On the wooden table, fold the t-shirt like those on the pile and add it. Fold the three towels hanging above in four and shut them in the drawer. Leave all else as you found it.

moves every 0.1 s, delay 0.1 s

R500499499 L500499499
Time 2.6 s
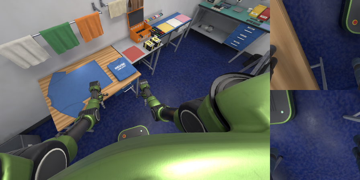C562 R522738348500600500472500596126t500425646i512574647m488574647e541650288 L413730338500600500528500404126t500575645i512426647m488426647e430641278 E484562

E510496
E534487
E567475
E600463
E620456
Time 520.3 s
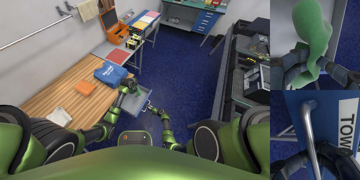C560 R529738337428531562477405520000t500495641i512495642m488497643e552654237 L499690371513598516550479584004t500510641i512488644m488489644e451652267 E500560

L518477529503500498500
L518479530
L519481531503500499500
L520482532503500499500
L521485532503500498500
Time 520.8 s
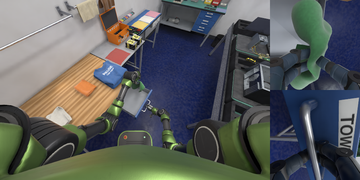C560 R529738337428531562477405520000t500495641i512495642m488497643e552654237 L506682383515597519550476583004t500510641i512488644m488489644e456648278 E500560

L521488533503500498500
L521493533503500498500i500521490
L521497534504500498500
L521502533504500498500
L521505533504500498500
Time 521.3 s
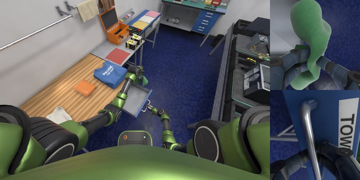C560 R529738337428531562477405520000t500495641i512495642m488497643e552654237 L514679396517596522549472582004t500510641i512488644m488489644e462642289 E500560

L520508532504500498500
L519511532504500497500
L517517527505500497500
L513523522505500497500
L509530513
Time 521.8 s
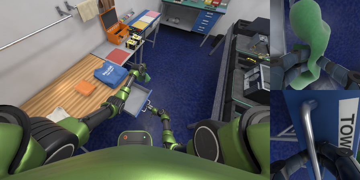C560 R529738337428531562477405520000t500495641i512495642m488497643e552654237 L522684409520594527549467581004t500510642i512488644m488489644e467634300 E500560

L504535507503500498500t500475485
L501538502m500520491
L500539500502500499500
L499534499
L499527498i500521490
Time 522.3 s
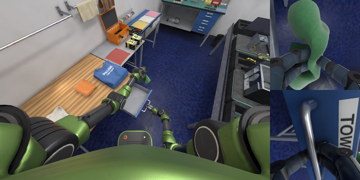C560 R529738337428531562477405520000t500495641i512495642m488497643e552654237 L524698412522593529548463580004t500510642i512488644m488490644e469629305 E500560

L499517498
hold
hold
hold
hold
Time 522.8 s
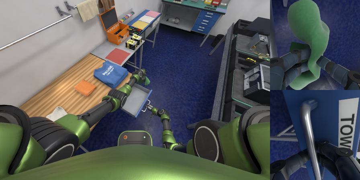C560 R529738337428531562477405520000t500495641i512495642m488497643e552654237 L524704412522593530548463580004t500510642i512489644m488490644e471625308 E500560

hold
hold
hold
L499497497
hold
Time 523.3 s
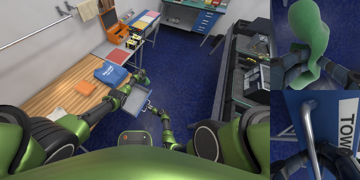C560 R529738337428531562477405520000t500495641i512495642m488497643e552654237 L524704412522593530548463580004t500510642i512489644m488490644e471625308 E500560

L499497497
hold
hold
hold
hold
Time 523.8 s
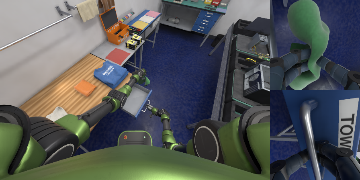C560 R529738337428531562477405520000t500495641i512495642m488497643e552654237 L524704412522593530548463580004t500510642i512489644m488490644e470626307 E500560

hold
hold
hold
hold
hold
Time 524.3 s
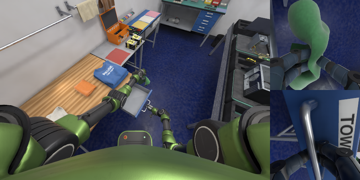C560 R529738337428531562477405520000t500495641i512495642m488497643e552654237 L524704412522593530548463580004t500510642i512489644m488490644e470626307 E500560

hold
hold
hold
hold
hold
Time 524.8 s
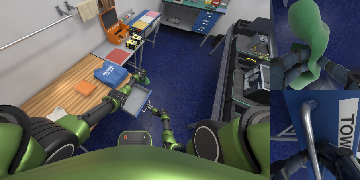C560 R529738337428531562477405520000t500495641i512495642m488497643e552654237 L524704412522593530548463580004t500510642i512489644m488490644e470626307 E500560

hold
hold
hold
hold
hold
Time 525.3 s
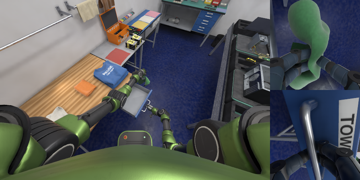C560 R529738337428531562477405520000t500495641i512495642m488497643e552654237 L524704412522593530548463580004t500510642i512489644m488490644e470626307 E500560

hold
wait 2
L499502498
L499506497
L498512495
L497516493
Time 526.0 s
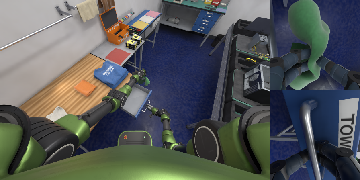C560 R529738337428531562477405520000t500495641i512495642m488497643e552654237 L523705412522593530548463580004t500510642i512489644m488490644e471626308 E500560

L495518491
L493519489
L491518486
L490516484
L490513481
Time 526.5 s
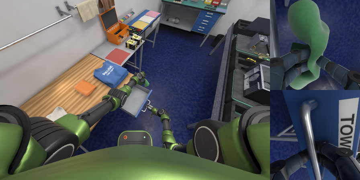C560 R529738337428531562477405520000t500495641i512495642m488497643e552654237 L522712409522593530548463580004t500510642i512489644m488490644e471625308 E500560

L489509480499500501500
L488507479
L487505478
L486505478498499501500
L486504477
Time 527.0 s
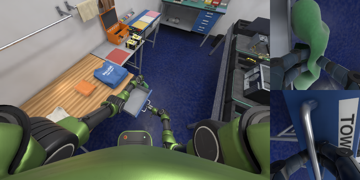C560 R529738337428531562477405520000t500495641i512495642m488497643e552654237 L518717402521593529548464580004t500510642i512489644m488490644e467634300 E500560

L487503478498500501500
L487504477497500502500
L488503478
L487504478497500502500
L487504478497500502500m500520490
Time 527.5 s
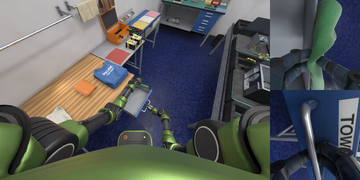C560 R529738337428531562477405520000t500495641i512495642m488497643e552654237 L513718394519595526549467581004t500510642i512489644m488489644e462641290 E500560

L487505478
L488507478497500501500
L488508479497500502500
L489510480
L489511481498500501500
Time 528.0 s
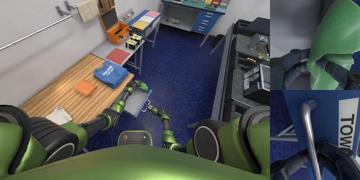C560 R529738337428531562477405520000t500495641i512495642m488497643e552654237 L508721386517596523549471582004t500510642i512488644m488489644e459646283 E500560

L489512481498500501500
L489513482498500501500
L491511484498500501500
L492509487
L495505492499500501500
